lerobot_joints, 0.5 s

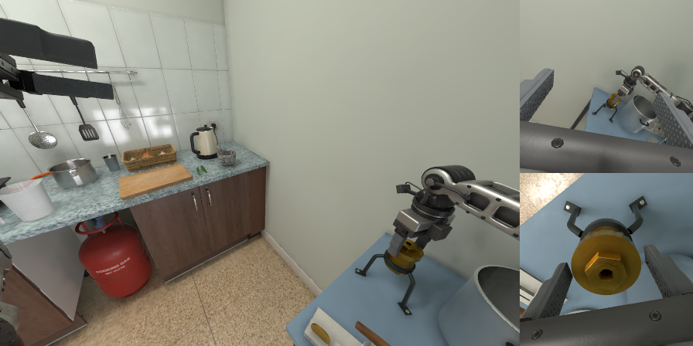R joints 81 27 -80 62 -100 91 -3, 570 -196 162, 0 0 -100, 61 -79 0, 80. L joints 19 67 68 132 -64 89 35, 255 306 560, 82 -54 -17, -48 -82 29, 110. Torso joints 475. Base. Camera 123 37 556, 81 36 -47, 40 -91 0
{"right_j1.pos": 80.8, "right_j2.pos": 27.4, "right_j3.pos": -80.1, "right_j4.pos": 62.4, "right_j5.pos": -99.9, "right_j6.pos": 91.2, "right_j7.pos": -3.4, "right_grip.pos": 73, "left_j1.pos": 18.5, "left_j2.pos": 67.5, "left_j3.pos": 68.2, "left_j4.pos": 132.3, "left_j5.pos": -63.8, "left_j6.pos": 88.8, "left_j7.pos": 35.4, "left_grip.pos": 100, "t1.pos": 475.1, "forward.pos": 0.0, "left.pos": 0.0, "turn_left.pos": 0.0}

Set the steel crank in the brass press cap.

{"right_j1.pos": 82.3, "right_j2.pos": 27.6, "right_j3.pos": -79.5, "right_j4.pos": 62.9, "right_j5.pos": -99.3, "right_j6.pos": 93.0, "right_j7.pos": -2.7, "right_grip.pos": 73, "left_j1.pos": 18.5, "left_j2.pos": 67.5, "left_j3.pos": 68.2, "left_j4.pos": 132.3, "left_j5.pos": -63.8, "left_j6.pos": 88.8, "left_j7.pos": 35.4, "left_grip.pos": 100, "t1.pos": 475.2, "forward.pos": -0.1, "left.pos": 0.1, "turn_left.pos": 0.0}
